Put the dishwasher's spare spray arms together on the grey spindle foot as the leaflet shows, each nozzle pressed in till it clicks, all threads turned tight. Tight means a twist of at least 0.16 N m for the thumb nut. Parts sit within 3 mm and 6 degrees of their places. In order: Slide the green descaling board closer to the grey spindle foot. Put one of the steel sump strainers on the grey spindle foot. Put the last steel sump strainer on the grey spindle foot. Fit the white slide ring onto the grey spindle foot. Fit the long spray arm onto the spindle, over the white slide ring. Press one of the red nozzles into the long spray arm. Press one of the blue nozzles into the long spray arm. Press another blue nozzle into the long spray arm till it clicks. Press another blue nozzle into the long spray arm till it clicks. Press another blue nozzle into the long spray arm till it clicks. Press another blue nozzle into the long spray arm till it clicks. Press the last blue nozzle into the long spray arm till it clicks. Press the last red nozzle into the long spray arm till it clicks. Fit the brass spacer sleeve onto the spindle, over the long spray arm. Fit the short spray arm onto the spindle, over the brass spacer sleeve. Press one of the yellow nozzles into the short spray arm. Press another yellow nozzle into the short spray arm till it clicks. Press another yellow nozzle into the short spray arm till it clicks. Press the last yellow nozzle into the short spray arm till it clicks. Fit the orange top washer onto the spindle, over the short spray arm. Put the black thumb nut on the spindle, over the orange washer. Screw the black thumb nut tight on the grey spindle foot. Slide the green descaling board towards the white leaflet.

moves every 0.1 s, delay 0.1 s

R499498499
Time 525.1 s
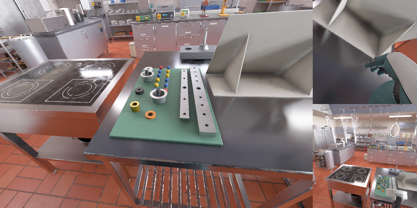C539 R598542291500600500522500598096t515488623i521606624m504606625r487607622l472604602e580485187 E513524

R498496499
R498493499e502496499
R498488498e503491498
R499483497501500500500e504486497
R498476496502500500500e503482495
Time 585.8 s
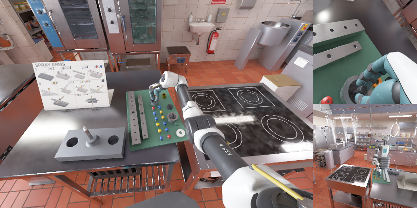C544 R494641407500600500438500578009t515535624i524558626m506560625r490540565l479539559e536597315 E483544

R500497498t502514495i499493497r500500497l501500497
R500492498i498492497m499494497r500500497l501500497
R499485499m499494498
R499478499r500500497l500500498
R499473499l500500498
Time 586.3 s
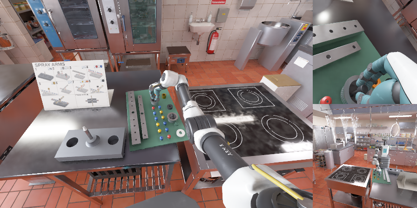C544 R494639407500600500438500578007t515537624i524558625m506559624r490540561l480539555e536597315 E483544

R500474498
R499479498t501513496i499491497r500501497l500501498
R499488498t502515495i498490497m500493497
Rt502517494i498489497m500492497
Rt502518493i498489496m500492496r499501499l500501499
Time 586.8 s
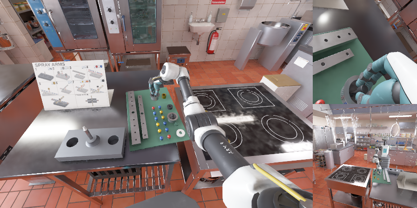C544 R494629407500600500438500578006t515537624i524558626m506559625r490541557l479540552e536594317 E483544

hold
Rr500501499
B499499504
Rr500502499l500501500 B497496514
B495493528
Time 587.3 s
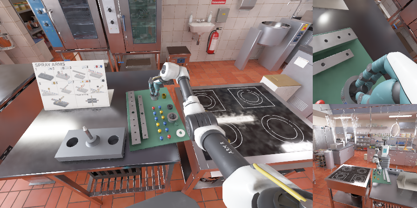C544 R494629407500600500438500578006t515537624i525557625m506559625r490542556l478541551e536594316 E483544

B493489543
Rt502512496i498493498m500494498 B490485555
B488483564
B488481571
R499497498 B488480574
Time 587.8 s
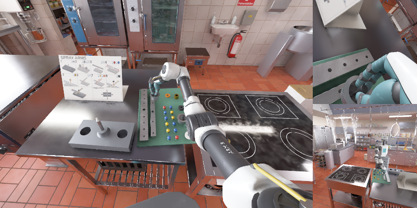C544 R494629407500600500438500578006t515537624i525557626m506559625r490543556l478542551e535594317 E483544

B487480573
Rt502515495i497491496m499493497 B488482569
Rt502512496i497492497m500494497 B489484562
Rt502510497i498493497m500495498 B491487551
Rt502511497 B493490538
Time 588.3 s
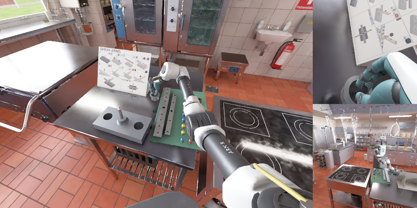C544 R494629407500600500438500578006t515536624i524557626m506559625r490543556l478542551e535594317 E483544

Rt502512496 B496494523
hold
Rt502514495i498492497
Rt502515495i498491497m500494497
Rt502517494i497490497m500493497
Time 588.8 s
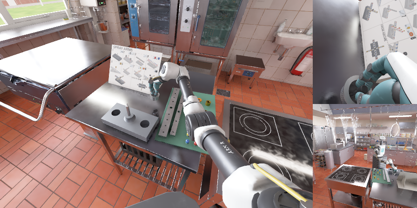C544 R494629407500600500438500578006t516536624i524557625m506559625r490543556l478542551e535594317 E483544

Ri497490496
Rt502516494
Rt502515494i498490496
hold
hold
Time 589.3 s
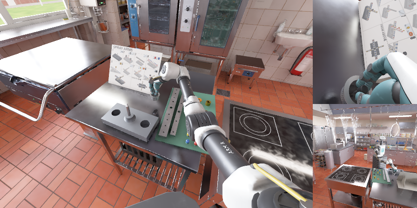C544 R494629407500600500438500578006t516537624i524557625m507559625r490543556l478542551e536594317 E483544

R488493493500497500500t502517494
R476488486500494500500t502518493i498489496m499492496
R463487479500490500500
R456489476500488500500i497489496
R452492475500487500500
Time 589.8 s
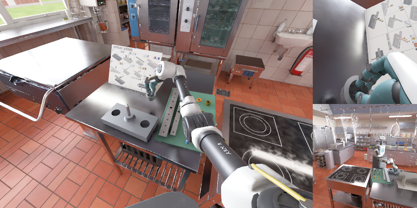C544 R483625402500600500430500572006t515537624i525557625m506559625r490543556l478542551e529596315 E483544

R453493475500487500500
R452495474500487500500
R452496474500487500500
R452497474500487500500
R452498474500487500500
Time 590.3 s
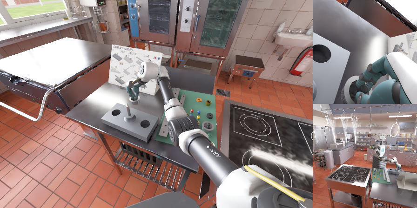C544 R462623391500600500417500556006t515537624i524557626m506559625r490543556l478542551e519597313 E483544

R453502474500487500500
R455506475500487501500
R466511481500491501500
R478513488500494500500
R490510494500497500500
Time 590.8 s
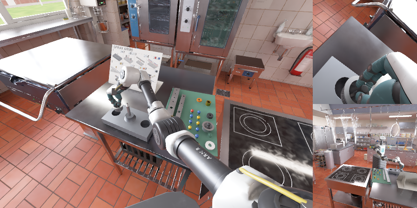C544 R440626379500600500407500537006t515537624i524557626m506559625r490543556l478542551e507594310 E483544

R497502497
hold
hold
hold
R498501500500500503500
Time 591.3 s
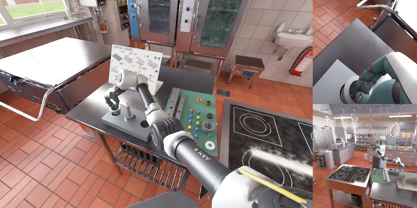C544 R437629378500600500406500534006t515537624i524557626m506559625r490543556l478542551e505594309 E483544

R498504502500500505500
R499509502500500504500
R499511500
R499514499
R499516498
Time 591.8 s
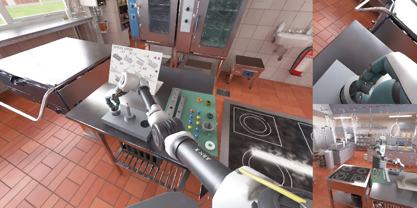C544 R437633379495600500406495534006t515537624i524557626m506559625r490543556l478542551e507595309 E483544

R500514499
R500511498
R500505499
hold
hold
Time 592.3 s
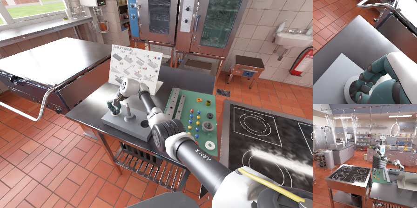C544 R437640379495600500406495534006t515537624i524557626m506559625r490543556l478542551e507596309 E483544

R499498498
hold
Rt501509497i499494498m500496498
Rt499500500i500499500m500499500
R499497499t500498500i500502500m500502500
Rt500496500i500504500m500504500
Rt500492500i501512500m500509500r500499502l500499501
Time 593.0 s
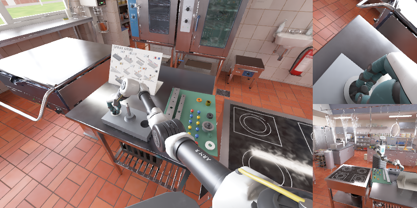C544 R436640379495600500406495534010t515534624i524559626m506560625r490543556l478542551e507596309 E483544

R500498498t500491500i500510499m500509500r500500504l500499503
R500494498t500494500i499506499m500505500r500499505
R500488498i499501500r500497505l501499505
R500482499m501499500r500497504l500500503
R499481498r500498503l500500503
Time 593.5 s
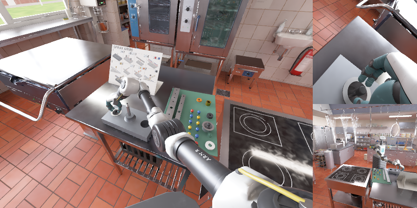C544 R437638379495600500406495534027t515526624i524568625m506569625r490542561l478540555e507596309 E483544

R499485498r500500502l500500502
Rr500500502
R500497499
Rr500500502l501500501
hold
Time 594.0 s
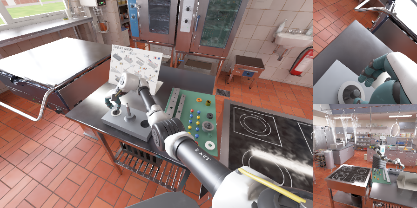C544 R437632379495600500406495534027t515526624i524568626m507568625r490540565l478540558e507595309 E483544

R502498499l500499501
R513494501500498500500l500499501
R526491504500495500500
R541490506501493500500
R550492505500493500500
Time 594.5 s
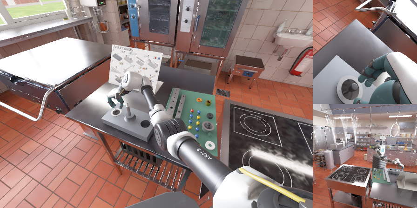C544 R442631380495600500405495531027t515526624i524568626m507568625r490540566l478539560e510596310 E483544

R554494503500493499500
R554495500500494499500
R554496498500495499500
R554496496499495499500
R554496495499496499500
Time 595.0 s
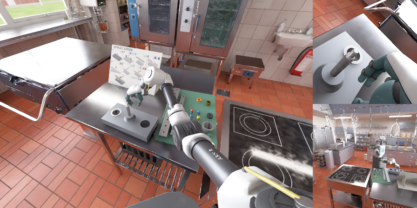C544 R469628382495600500402495520027t515526624i524568626m507568625r490540566l479539560e526601311 E483544

R553496493500497499500
R553497491500498499500
R553497490500498499500
R553497489
R552497488500499499500
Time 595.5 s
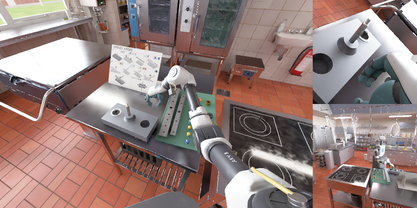C544 R497627378496600500401497515027t515526624i524568626m507568625r490540566l479539560e545605309 E483544

R553498487
R553499485
R552499484499501499500
R551499483
R551499482500502499500
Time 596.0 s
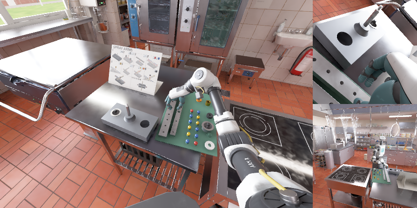C544 R524627372497600500401497515027t515526624i524568626m507568625r490540566l479539560e567606302 E483544

R551501481500502499500
R551501479500503499500
R550502478500503499500
R549504477500504499500
R546506478500504499500
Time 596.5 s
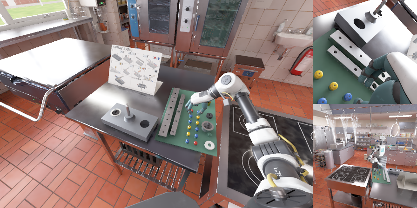C544 R550628363499600500402499519027t515526624i524568626m507568625r490540566l479539560e591600289 E483544

R536509481500503499500
R524510486500503500500
R511507493
R503502498
hold
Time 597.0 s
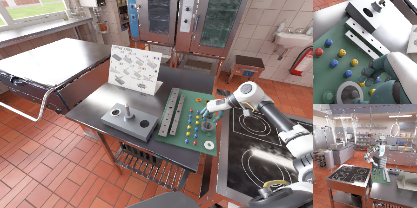C544 R567633355499600501403499525027t515526624i524568626m507568625r490540566l479539560e605589277 E483544

hold
hold
R500507500499500499500
R500515500
R499518500
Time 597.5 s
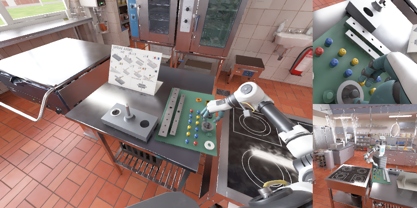C544 R567634355500600500403500525027t515526624i524568626m507568625r490540566l479539560e605590277 E483544

R499515500t500505501i500493500m500495501
R499510500t500511501i500488500m500489501
Rt500506500i500496500m500495500
R499499499t501507498i499495499m499496498r500501499l500500499
Rt501513496i499492498m499493497r500500497l501500497
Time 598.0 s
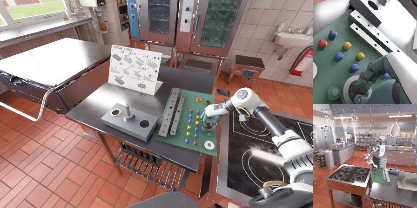C544 R567641355500600499403500525011t515533625i524560626m507560626r490540566l479539560e602594277 E483544

Rt502520493i498488496m499490496
Rr500500497
Rt502518493i498490496m500492496r500500497l501500497
Rr500500497
Rr500500497
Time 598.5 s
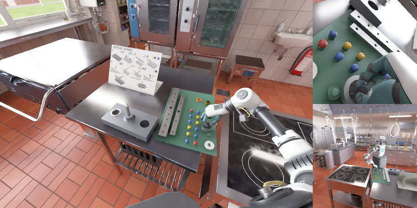C544 R567641355500600500403500525006t515536624i524558625m506558624r490540563l479539556e602594277 E483544

R499497500t501515495i498492497m500493497r500500497l500500498
R499492499t501512496i499493498m500494498l500500498
R499487499r500501497l500501498
R499484499
R499484499l500501499
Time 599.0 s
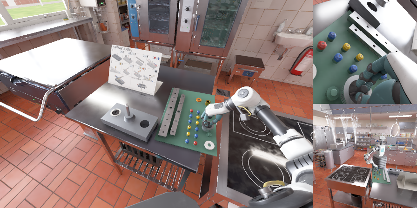C544 R567638355500600500403500525007t515536624i525558626m506559625r491540558l479540552e603592277 E483544

R499488500
Ri498493497r499501499l500501499
hold
hold
Rr500502499l500501500
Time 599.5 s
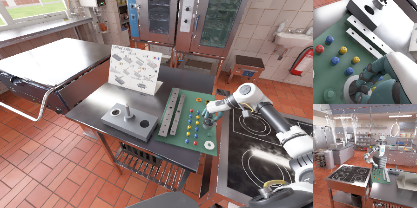C544 R567635355500600500403500525007t515536624i524558625m506559625r490541557l479541551e604591277 E483544

hold
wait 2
R490487500
R479477500
R464474501t502513496m499493497
R453480501t502512496
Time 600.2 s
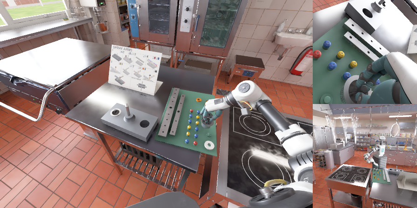C544 R563631355500600500403500525007t515536624i524558625m506559625r490543556l478542551e603590278 E483544

R447485502
R446488502
R445491502
R445493501
R444494501
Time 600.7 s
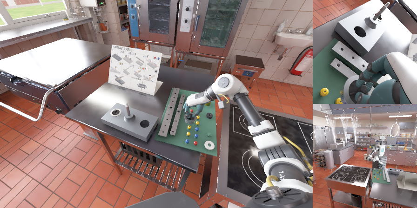C544 R538624356500600500403500525006t515536624i524557625m505558625r490543556l478542551e589602287 E483544

R444495501t501513496
R444497501t501514495i498492497
R444498501t502515495m500492496
R444499501t502517494i498491497m500491496
R445501501i498490497
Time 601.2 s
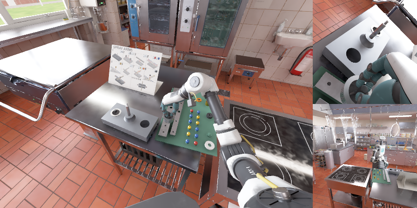C544 R507623358500600499403500524006t515536624i524557625m506558625r490543556l478542551e559615297 E483544

R446504501
R449507501t502518493
R459511500
R473513499t502517494i497491496
R487509499
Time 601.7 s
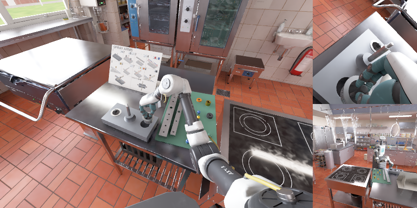C544 R483627359500600499403501524006t515536624i524557626m506558625r490543556l478542551e538618297 E483544

Rt501513496i498493497m500493497
Rt501510497i499494498m500495498
Rt501511496m500494497
Rt501512496
R499501498501500501500
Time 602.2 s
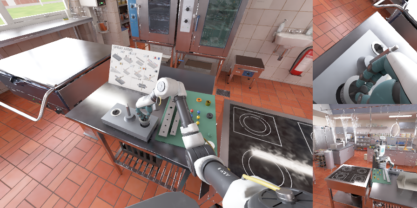C544 R481629359500600500403500524007t515536624i524557625m506558625r490543556l478542551e537619297 E483544

R500507496502500502500
R501513495502500502500i498493497
R500518496
R499518498501500501500
R499516499
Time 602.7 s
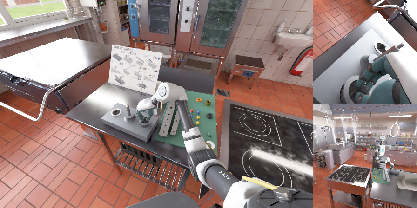C544 R481635358498600502403497524007t515536624i524557625m506558625r490543556l478542551e539622292 E483544

R499511499
R499505499
hold
hold
hold
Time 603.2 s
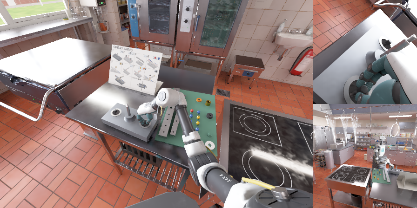C544 R481640358497600502403497524007t515536624i524557625m506558625r490543556l478542551e539623291 E483544

R500497499t500506498i499497499m500497499
Rt501500500i500500501m500499500
Rt500498500i500502500m500502500
Rt500496500i500504500m500504500
Rt499492500i500510500m500509500r500499502l500499501
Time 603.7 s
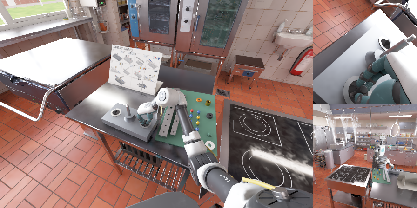C544 R481640358497600502403497524010t515534624i524559626m506559625r490543556l478542551e539623291 E483544

R499497498t500492500i500509500m500509500r500497503l501498505
R499491498i500505500m500505500r500498506l500499503
R499484499t500498500r500499504l501498504
R499481499l501498503
R499482499r500500502l501498503
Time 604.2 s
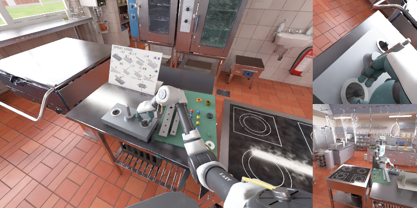C544 R481636358497600502403497524027t515526624i524568626m506568625r490540561l479540556e539622292 E483544

R500489498r500500502l500500502
R500494499r500500502
Rr500500502l500500501
Rr500500502l500500502
Rr500500502
R505497496500498499500t500488500i500512500m501512500
R517494492500495499500t500486500i500515500m501515500
